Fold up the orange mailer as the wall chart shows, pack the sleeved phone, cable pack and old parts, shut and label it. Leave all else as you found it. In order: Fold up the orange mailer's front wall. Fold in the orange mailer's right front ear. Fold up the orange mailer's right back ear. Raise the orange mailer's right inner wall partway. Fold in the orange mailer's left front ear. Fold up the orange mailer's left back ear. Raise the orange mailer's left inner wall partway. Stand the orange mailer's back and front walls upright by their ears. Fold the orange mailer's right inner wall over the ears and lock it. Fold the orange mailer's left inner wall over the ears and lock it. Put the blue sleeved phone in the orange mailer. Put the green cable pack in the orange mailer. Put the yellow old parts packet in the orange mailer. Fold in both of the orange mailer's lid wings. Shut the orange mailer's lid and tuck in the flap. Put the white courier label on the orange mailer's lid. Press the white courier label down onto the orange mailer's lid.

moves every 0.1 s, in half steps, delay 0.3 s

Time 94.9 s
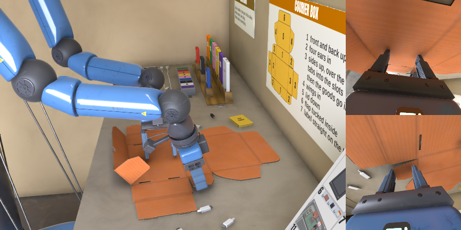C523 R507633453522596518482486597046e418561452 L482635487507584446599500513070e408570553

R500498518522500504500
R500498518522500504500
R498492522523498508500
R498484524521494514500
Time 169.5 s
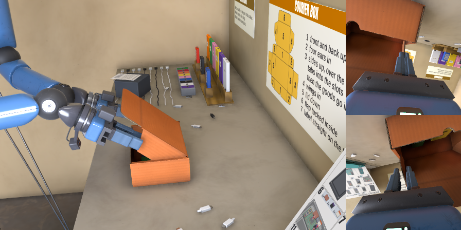C523 R471606459584554508493496600020e344571435 L467611510593535511486504599002e353572555

R504470439485482534500
R508454457478472518525
R509444471473466509500
R510438477470462505524
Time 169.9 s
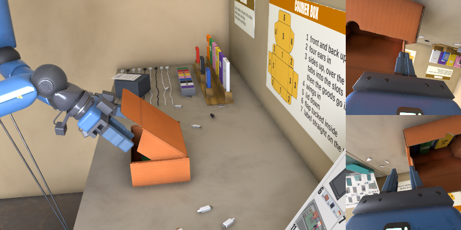C523 R466603448564577508491498600041e351572439 L467611510593535512486504599002e353572555

R513440493472462507500
R520444516475464508514
R523452550479468508500
R517464579483474510500
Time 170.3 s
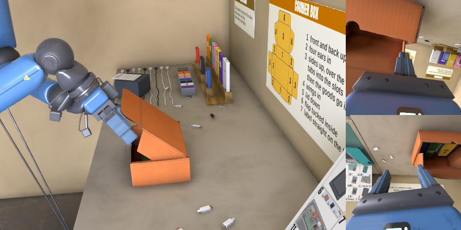C523 R468591441555584507466515593080e362573439 L467611510593535512486504599002e353572555

R505482596489484509500
R489498601496494504500
R476514589
R470524563502500496500
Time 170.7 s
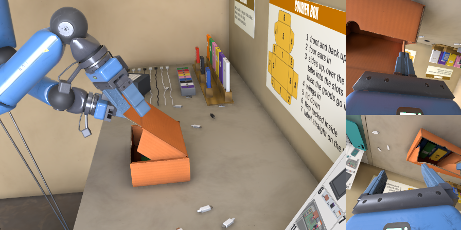C523 R472581451547588505444526578094e377572441 L467611510593535512486504599002e353572555

R469532537502500482500
R472536519505500467500
R477534510506500459500
R486528505506500459500 L499496494502502500500
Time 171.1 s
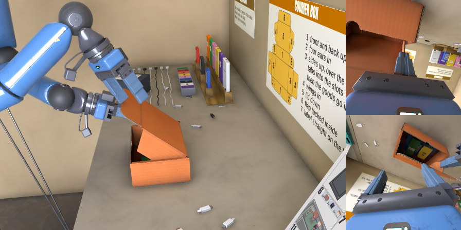C523 R468583469547588504442527576093e376572444 L467611510593535512486504599002e353572555

R494518503503500470500 L499496494
R500510502
R502504502502500496500
hold
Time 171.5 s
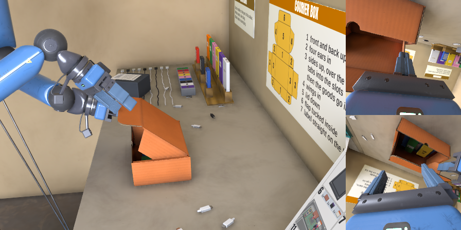C523 R462589471568573507450539577093e354573435 L467611511593534513485505599002e354572554

L499496494500502500518
hold
hold
hold
